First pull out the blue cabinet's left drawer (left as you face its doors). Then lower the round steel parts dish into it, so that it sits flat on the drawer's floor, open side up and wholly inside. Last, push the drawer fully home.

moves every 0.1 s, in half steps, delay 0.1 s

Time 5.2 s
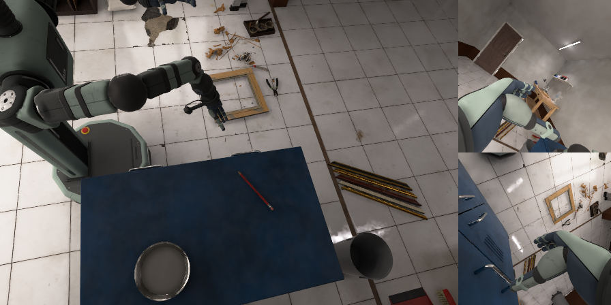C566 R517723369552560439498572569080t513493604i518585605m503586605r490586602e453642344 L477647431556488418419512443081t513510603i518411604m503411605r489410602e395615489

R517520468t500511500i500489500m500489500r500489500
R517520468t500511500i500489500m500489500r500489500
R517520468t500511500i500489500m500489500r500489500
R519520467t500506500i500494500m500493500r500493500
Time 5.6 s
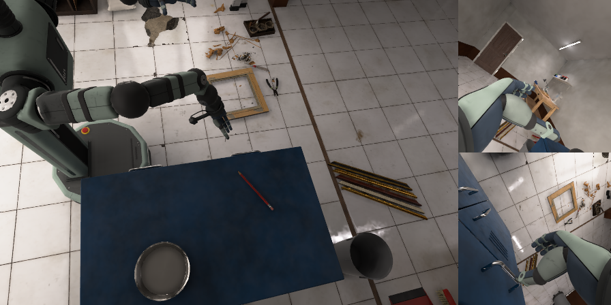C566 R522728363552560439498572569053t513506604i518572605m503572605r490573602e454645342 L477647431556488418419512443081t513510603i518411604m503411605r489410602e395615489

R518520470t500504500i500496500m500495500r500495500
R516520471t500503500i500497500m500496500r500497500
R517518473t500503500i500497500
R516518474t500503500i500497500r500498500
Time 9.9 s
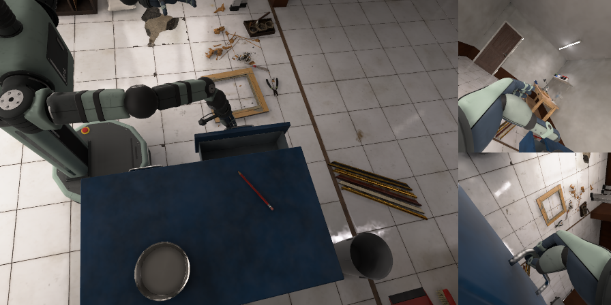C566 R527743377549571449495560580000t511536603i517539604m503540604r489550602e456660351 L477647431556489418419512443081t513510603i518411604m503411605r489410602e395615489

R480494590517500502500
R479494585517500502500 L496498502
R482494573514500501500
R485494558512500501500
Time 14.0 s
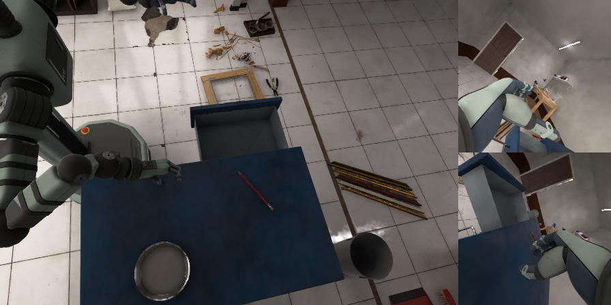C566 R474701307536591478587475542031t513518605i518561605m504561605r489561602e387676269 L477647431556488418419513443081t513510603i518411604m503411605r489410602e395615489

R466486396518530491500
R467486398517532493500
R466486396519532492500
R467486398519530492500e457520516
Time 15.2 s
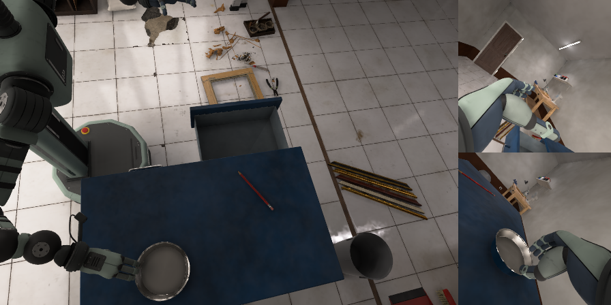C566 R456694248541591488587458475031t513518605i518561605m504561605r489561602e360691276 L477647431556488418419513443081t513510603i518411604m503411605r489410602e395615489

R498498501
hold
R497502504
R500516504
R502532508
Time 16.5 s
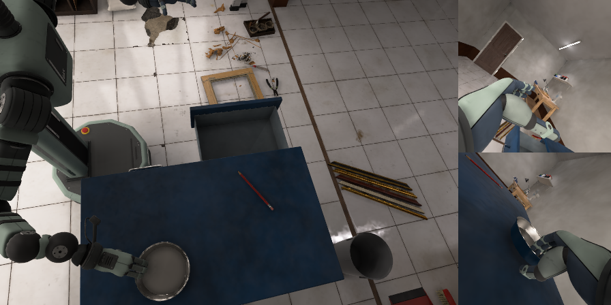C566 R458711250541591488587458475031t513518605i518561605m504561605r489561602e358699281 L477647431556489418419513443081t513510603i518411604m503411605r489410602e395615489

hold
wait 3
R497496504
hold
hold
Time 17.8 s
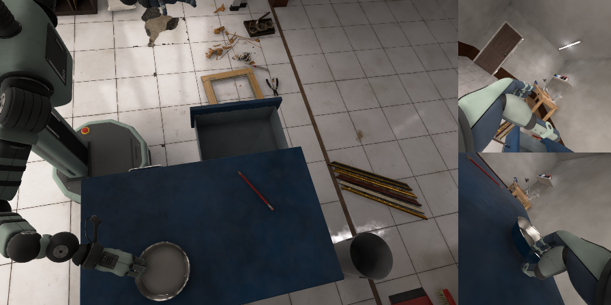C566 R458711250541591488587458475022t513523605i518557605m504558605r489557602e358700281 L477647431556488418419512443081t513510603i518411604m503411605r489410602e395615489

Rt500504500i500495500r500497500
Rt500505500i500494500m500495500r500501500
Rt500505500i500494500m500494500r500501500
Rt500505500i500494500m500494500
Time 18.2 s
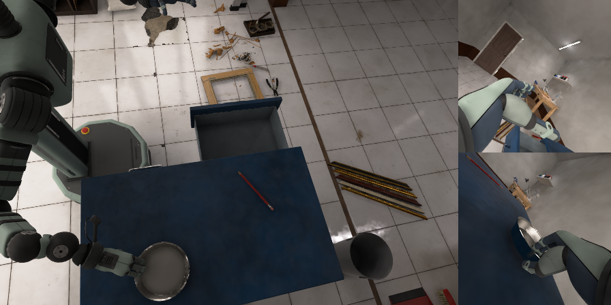C566 R458711250541591488587458475011t513528605i518551606m504552606r489555602e358700281 L477647431556488418419512443081t513510603i518411604m503411605r489410602e395615489

Rt500505500i500493500m500494500
Rt499505500i500499499m500500499
Rt499505500
R496492502t500503499i500494498m500497499r500499500
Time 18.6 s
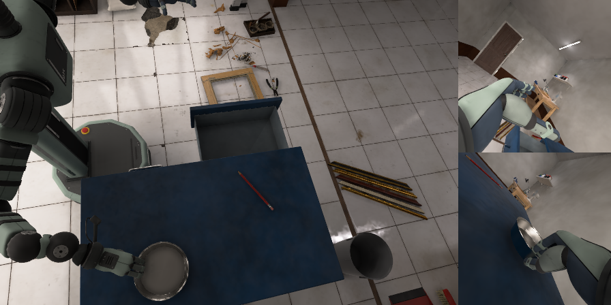C566 R458711250541591488587458475002t513533605i518547606m504548606r489555602e358700281 L477647431556488418419512443081t513510603i518411604m503411605r489410602e395615489

R496478502t502516492i499485495m500492497r500497499
R499462503t504528483i498478491m500488495r501495498
R497448504t506535477i497476488m501488494r501494498
R497440504t506533478
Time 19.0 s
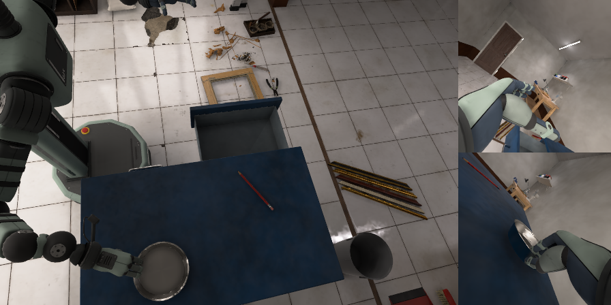C566 R458706250541591488587458474000t512536604i518544606m503546605r490552601e358698280 L477647431556489418419512443081t513510603i518411604m503411605r489410602e395615489

R496438502t506532479i497476487
R498442501
R498454501t505532480m498488494
R496470502
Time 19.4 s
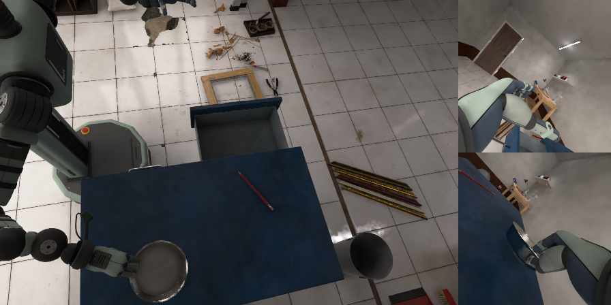C566 R458695250540591488587458474000t513536603i518545606m507546605r490552601e361691276 L477647431556488418419513443081t513510603i518411604m503411605r489410602e395615489

R496486502
hold
hold
R507496517499498498500e509506500
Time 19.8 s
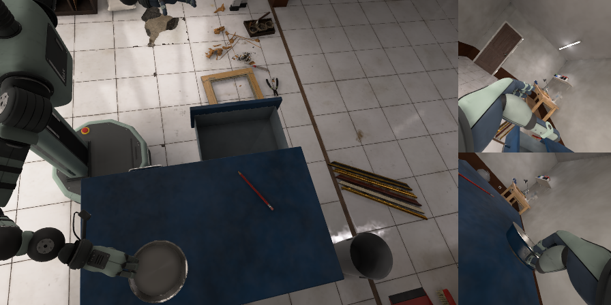C566 R458692250540591488587458474000t513536603i518544606m506545605r490551601e362689275 L477647431556488418419512443081t513510603i518411604m503411605r489410602e395615489

R518494534499496498500
R534494557499492498500
R545496573500488500500
R554496585500486500500
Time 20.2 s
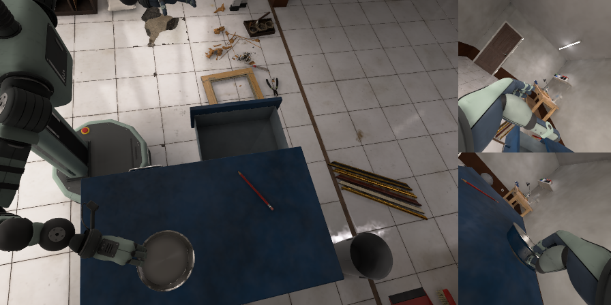C566 R464692258540591490588458478000t513536603i518544606m506545605r490551601e364689274 L477647431556489418419513443081t513510603i518411604m503411605r489410602e395615489

R558496589500484500500
R557494592500484500500
R557494592499484498500
R556496590499486498500t506532480m498488493r500497499
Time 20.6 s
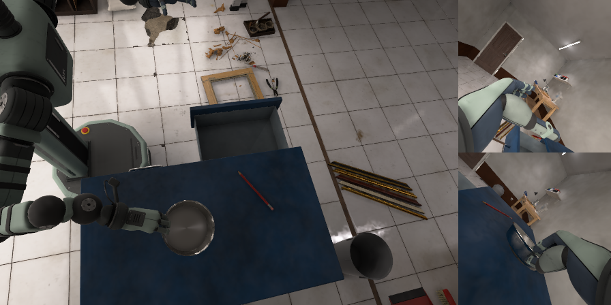C566 R477692277540591495591460488000t513536603i518544606m506545605r490551601e374683271 L477647431556489418419512443081t513510603i518411604m503411605r489410602e395615489

R557496592500486500500
R557494592500484500500
R557494592500484500500
R556496590500486500500
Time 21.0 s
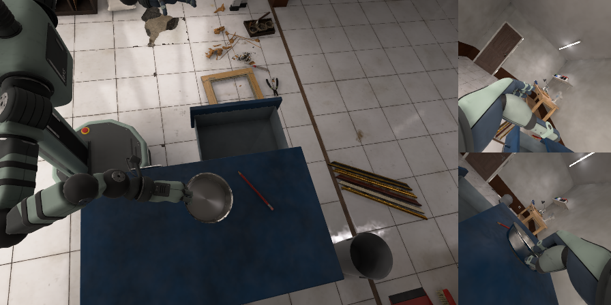C566 R490692297539592499592461499000t513536603i518544606m507545605r490551601e388674268 L477647431556489418419512443081t513510603i518411604m503411605r489410602e395615489

R556496590500486500500m498487492r500497499
R556494590500484500500
R557494592500484500500
R556494593499484498500t507531480m502490494
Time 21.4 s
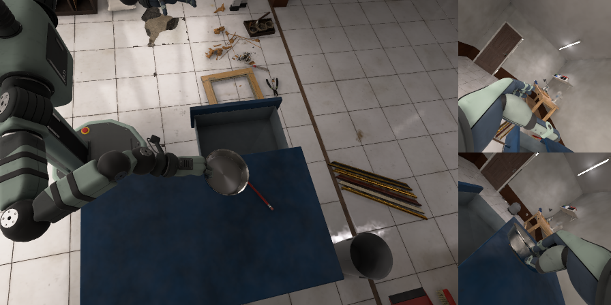C566 R503693316538593503592462509000t513536603i518544606m501544605r490550601e404662271 L477647431556489418419512443081t513510603i518411604m503411605r489410602e395615489

R556494593499484498500m503492495
R556494590500486500500
R556496590500486500500
R557496592500484500500t505531480m502490494
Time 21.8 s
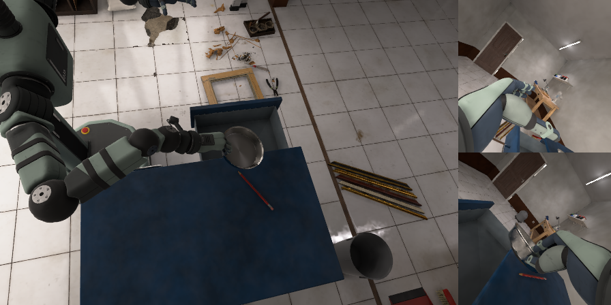C566 R516692336536593507591463519000t514536603i518545606m503545605r490549601e422652280 L477647431556488418419512443081t513510603i518411604m503411605r489410602e395615489

R557498592502484499500
R555508587500486500500
R549524580498488501500t505531481m500489493
R541544569499490503500
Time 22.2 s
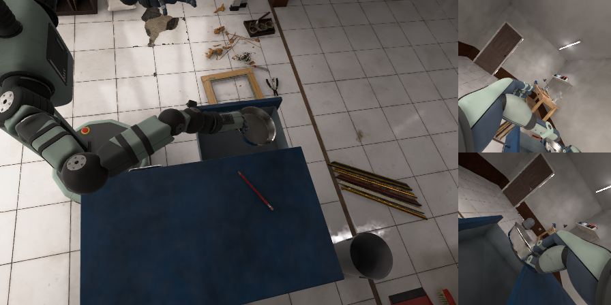C566 R529695354534594510589465529000t514535603i518544606m505545605r490550601e437647294 L477647431556488418419512443081t513510603i518411604m503411605r489410602e395615489

R532562551500492504500e544530554
R520578530498494505500m497488493e535540540
R510584515498496505500e527544531
R501584506498498505500
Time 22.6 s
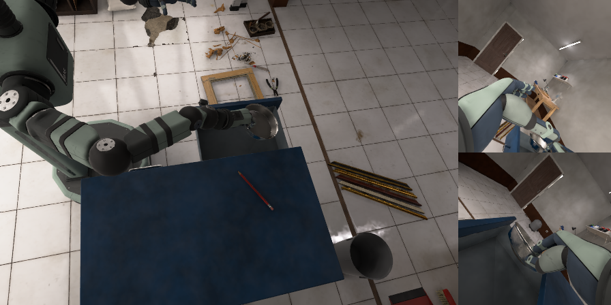C566 R535710364528595511589470535000t514535603i518544606m506545605r490550601e446651306 L477647431556488418419512443081t513510603i518411604m503411605r489410602e395615489

R499584503498500505500
R498584501497500504500
R498584501497500504500
R497578499497500504500
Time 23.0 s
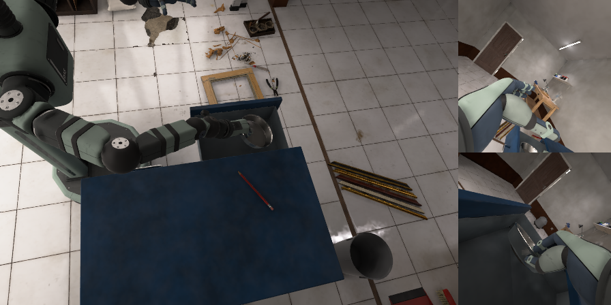C566 R536729365524597509590475536000t514535603i518544606m506545605r490549601e450660311 L477647431556488418419512443081t513510603i518411604m503411605r489410602e395615489

R497566499499500503500
R498550501
R497536499500502500500
R497532499
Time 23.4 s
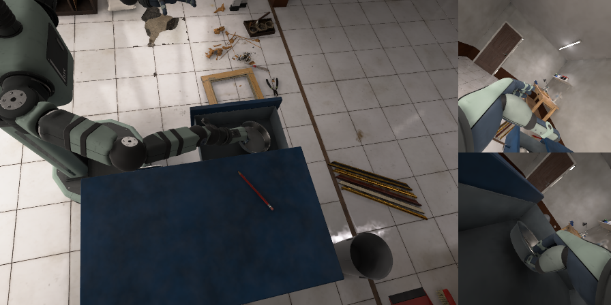C566 R535742365522597508590477536000t514535603i518544606m506544605r490549601e451667315 L477647431556488418419513443081t513510603i518411604m503411605r489410602e395615489

R500530500500500500500
R498530501
R498524501
R498514501
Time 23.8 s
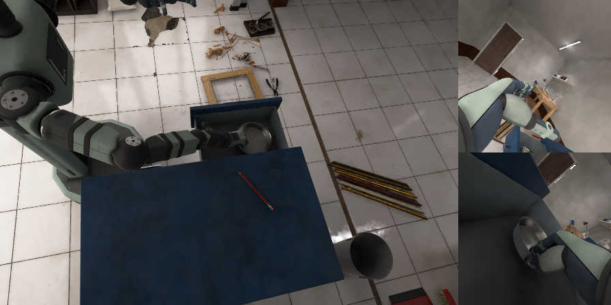C566 R535749365521597508591477536000t514534604i518543606m505543604r490548600e452671317 L477647431556488418419512443081t513510603i518411604m503411605r489410602e395615489

R497504499m499490494r500499500
hold
Rt505533480m499491495r500499500
R497506499499500503500t504526486i498482491m501495497
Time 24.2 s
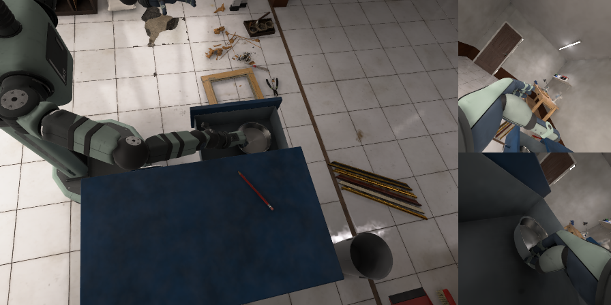C566 R535749365522597509590476536000t514534604i518543606m502543604r490547600e452672318 L477647431556488418419512443081t513510603i518411604m503411605r489410602e395615489

R497504499t501510497i499494498m502498499
Rt500499500i500501500m502500500r500501500
R497502499m501501500
Ri500501500r500502500e497508499
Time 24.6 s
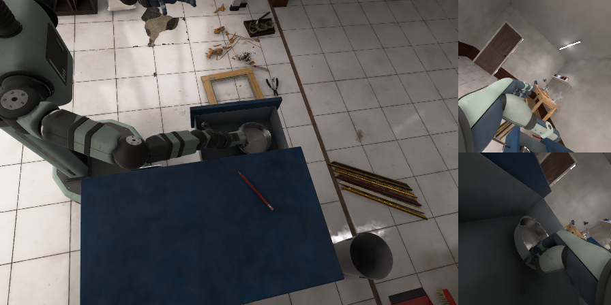C566 R536749365521597509591477536000t513532605i518545606m503544604r490547600e452672318 L477647431556488418419512443081t513510603i518411604m503411605r489410602e395615489

R497498499t500500499m500501500r500502500
R496494497t500498500i500503500m500503500r500504500
R495480498t500493500i500511500m500508500r500508501
R495464498t500490500i500514499m500512501r500511501
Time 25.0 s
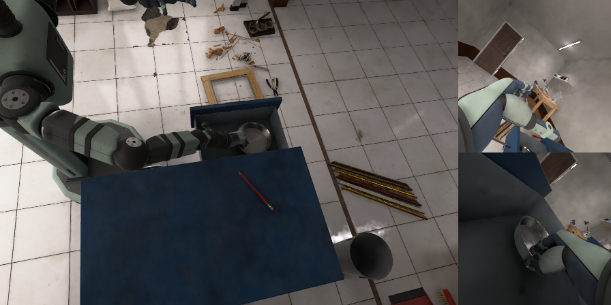C566 R535749365521598508591478536003t513531604i518547606m503546604r490551600e452672317 L477647431556488418419512443081t513510603i518411604m503411605r489410602e395615489

R495444503i500510499r500511501
R494426505497498499500
R495410512493496499500t499498500r500503501
R494402514491496500500r500500501
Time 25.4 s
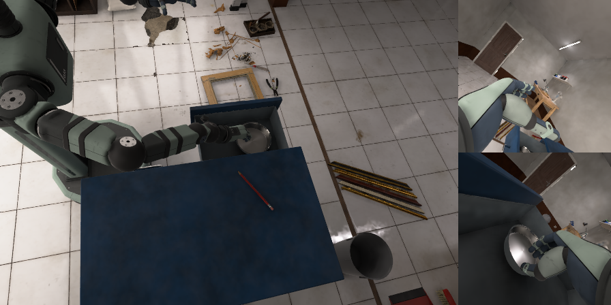C566 R535736365521598507590478537023t513522604i518558605m503557605r490562602e451665314 L477647431556488418419512443081t513510603i518411604m503411605r489410602e395615489

R493404517493496499500i500499500r500498500e497450504
R495414516493496499500r500497500e497458508
R497436511494496501500r500497500e499470512
R497456508r500497500
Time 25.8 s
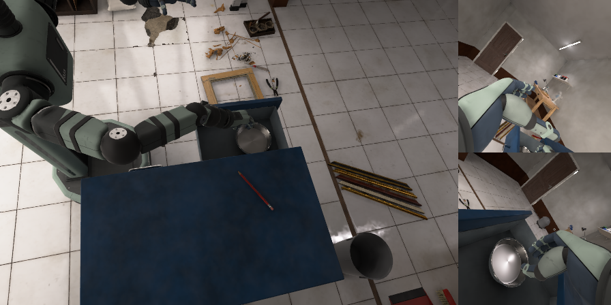C566 R534717369521598502589480541024t512521604i518557605m503558605r490560602e450654314 L477647431556488418419512443081t513510603i518411604m503411605r489410602e395615490

R497478504
hold
R498498501
R498498501499500498500
hold
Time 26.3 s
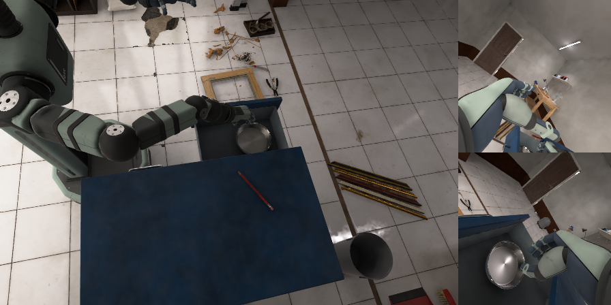C566 R534714369521598502589481542024t512521604i518557605m503558605r490558602e450651315 L477647431556488418419512443081t513510603i518411604m503411605r489410602e395615489

hold
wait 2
R499498498
R499500498
hold
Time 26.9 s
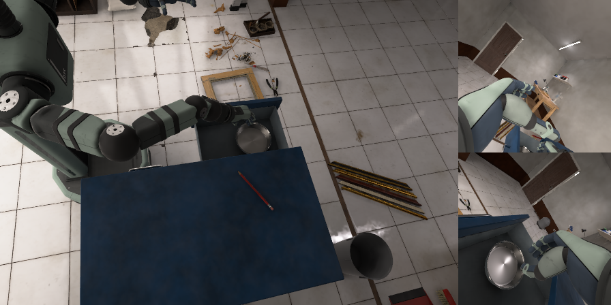C566 R534714369521598501589480542024t512521604i518557605m503558605r490558602e450651315 L477647431556488418419512443081t513510603i518411604m503411605r489410602e395615489

hold
R497498499
hold
R495498507498498501500
R493498522496496500500
R492498545490494498500
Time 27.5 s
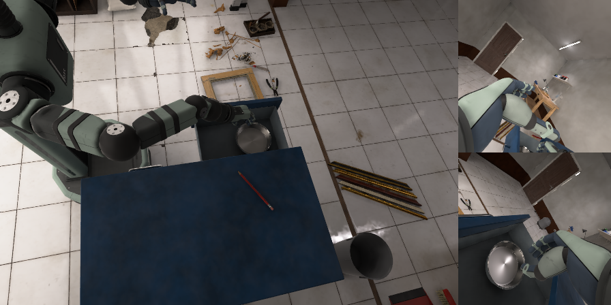C566 R534714370521598501588481543024t512521604i518557605m503558605r490558602e450651315 L477647431556488418419512443081t513510603i518411604m503411605r489410602e395615489

R488500567483490498500
R482502586477486499500
R479502602475484500500
R478502609474484498500
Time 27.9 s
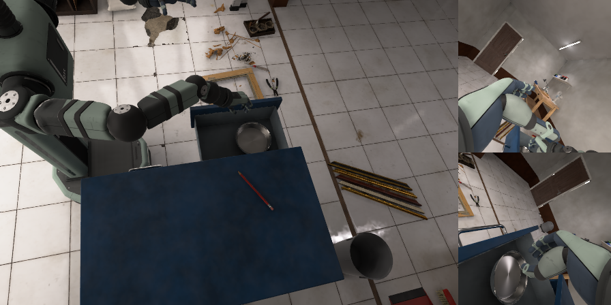C566 R531714385522597489584487552024t512521604i518557605m503558605r490558602e453648327 L477647431556488418419512443081t513510603i518411604m503411605r489410602e395615489

R478506609471484497500e503506622
R483524588472484499500
R489552556475484500500
R494566519480486497500
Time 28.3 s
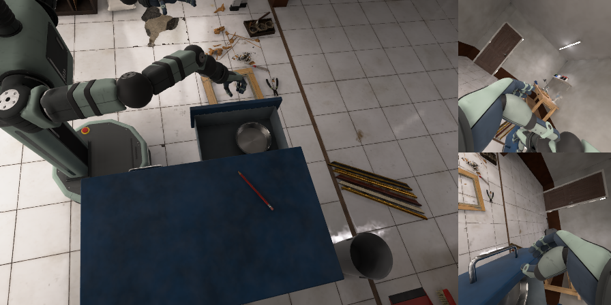C566 R528718406525593473577498564024t512521604i518557605m503558605r490558602e454649351 L477647431556488418419512443081t513510603i518411604m503411605r489410602e395615490

R500568491486490499500
R504552473490494498500
R505528466
R505508459
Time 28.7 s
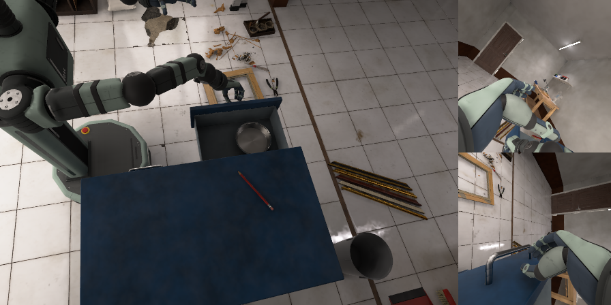C566 R529731404528589465573504569024t512521604i518557605m503558605r490558602e454656358 L477647431556488418419512443081t513510603i518411604m503411605r489410602e395615490

R506500452500500500500
R512498433t498497501
R516498415e508502437
R520500401t496495501
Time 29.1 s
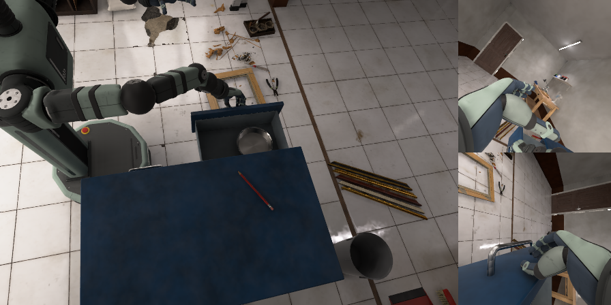C566 R531731394529589465572504569020t516525604i518557605m503558605r490558602e455655350 L477647432556488418419512443081t513510603i518411604m503411605r489410602e395615490

R521500398t495494501
R519498399t495494501
R519498399t495494501
R519498399
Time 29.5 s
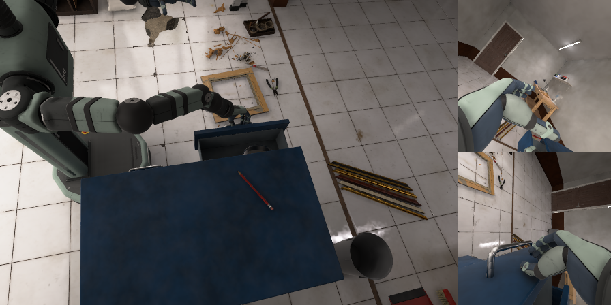C566 R535731374528589466572504569022t514523604i518557605m503558605r490558602e455654336 L477647431556488418419512443081t513510603i518411604m503411605r489410602e395615489

R518498398t495494500
R516498406t495495500
R514498416t495495500
R511496431e496512471
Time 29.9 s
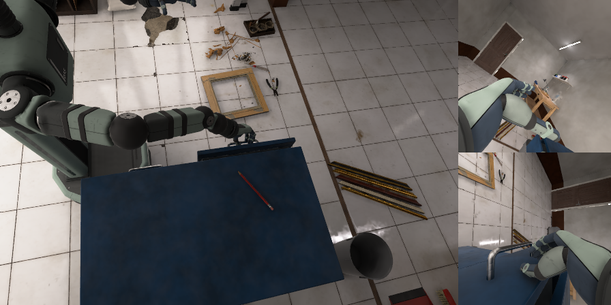C566 R539732355528590466572504569024t512521605i518557605m503558605r490558602e454654324 L477647431556488418419512443081t513510603i518411604m503411605r489410602e395615489

R509496448
R506498461
R505498470t501500500
R501498477t501501500
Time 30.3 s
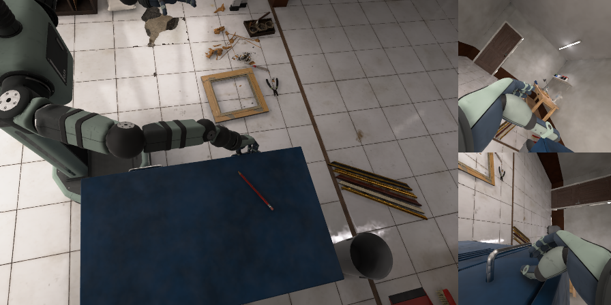C566 R541731345528590466572503569025t512520605i518557605m503558605r490558602e452655319 L477647431556488418419512443081t513510603i518411604m503411605r489410602e395615489

Rt499500500
Rt496498500
hold
Rt494496500
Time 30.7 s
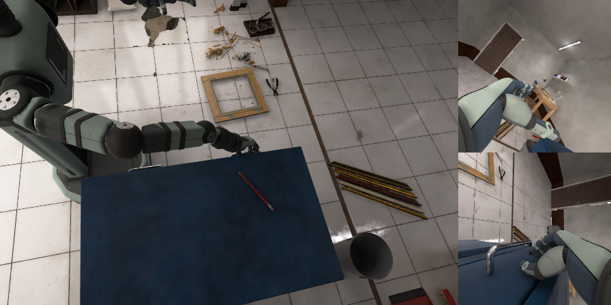C566 R541731343528590466572504569021t516524604i518557605m503558605r490558602e452655318 L477647431556488418419512443081t513510603i518411604m503411605r489410602e395615490

R499498498t493491500i500504500m500504500r500504500
R497496511t493485500i500508500m500507500r500507500
R492488531t492480500i500510500m500510500r500510500
R485476553t494477499i500511500m500511500r500511500
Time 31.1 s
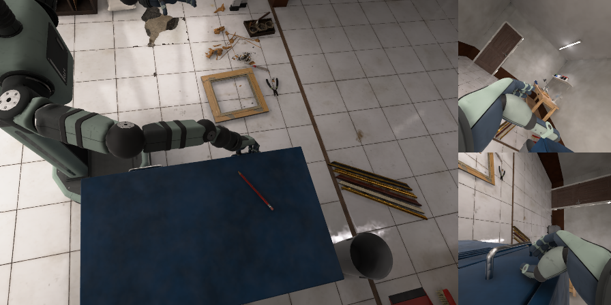C566 R541731345528589465573504569032t512517604i518562605m503562605r490563602e452654319 L477647431556488418419512443081t513510603i518411604m503411605r489410602e395615489

R482458564t499484499i500511500m500512500r500512500
R484440565t503492500i500512500m500512500r500512500
R487430557t504495501i500512500m501512500r500511500
R488432549t503494501i500510500m501511500r500511500e498470526 L497500499
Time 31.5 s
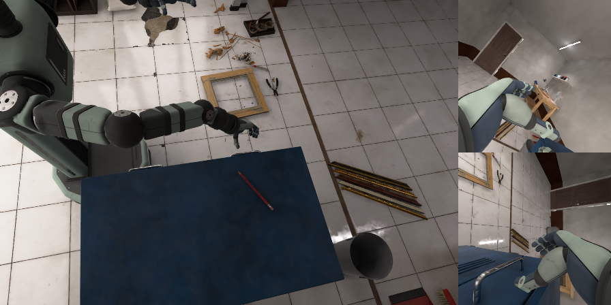C566 R538721358529589466572503569066t510498604i518576605m503576605r490577602e452649323 L477647431556488418419512443081t513510603i518411604m503411605r489410602e395615490

R488442538t502492499i500510499m500511500r500510500e498476522
R491458525t501494499i500507499m500508500e498482517
R494476514r500505500e500492513
R497490506
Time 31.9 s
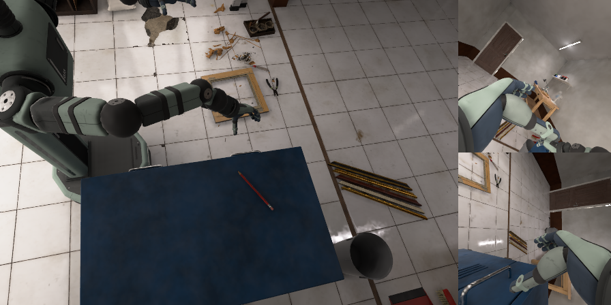C566 R536711365528589465572504569081t513490603i518588604m503589605r490588602e452642327 L477647431556488418419512443081t513510603i518411604m503411605r489410602e395615489

hold
hold
hold
hold
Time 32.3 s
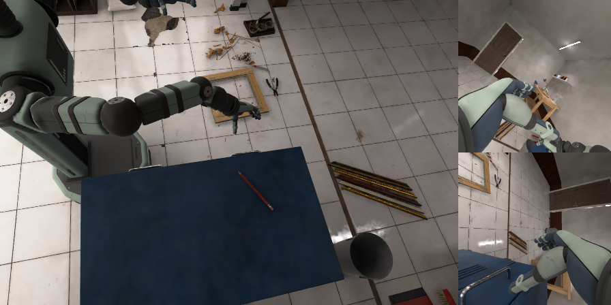C566 R536710366528590465572504569081t513489603i518589604m503590605r490590602e452642328 L477647431556488418419512443081t513510603i518411604m503411605r489410602e395615489

hold
hold
hold
hold
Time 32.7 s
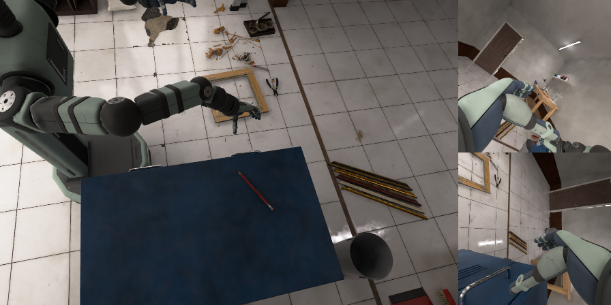C566 R536710366528589465572504569081t513489603i518589604m503590605r490590602e452642328 L477647431556488418419512443081t513510603i518411604m503411605r489410602e395615489

done
